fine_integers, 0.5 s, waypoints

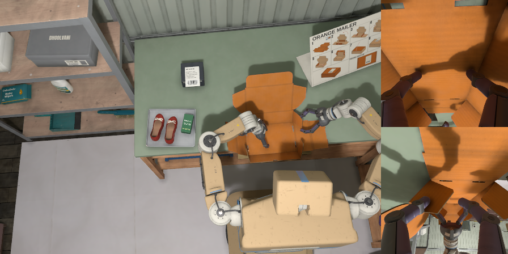R 469 -152 848, -1 72 -70, -100 0 1, 51, tips 0 -34 146, 0 33 147. L 434 23 798, 1 -38 -93, 100 2 0, 81, tips 0 48 146, 0 -50 145. Base. Camera -107 270 2620, 32 7 -94, -5 -99 -9
46903,-15242,84821,-17525,17493,7485,5055,0,-3442,14616,0,3274,14660,43426,2250,79808,19862,20287,-3857,8059,0,4769,14598,0,-4950,14541,0,0,0

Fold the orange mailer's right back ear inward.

47838,-8480,83021,-17565,17592,7394,4885,0,-3236,14618,0,3294,14692,43367,2192,79040,19984,20293,-3804,7860,0,4737,14609,0,-4576,14653,-83,-35,-2
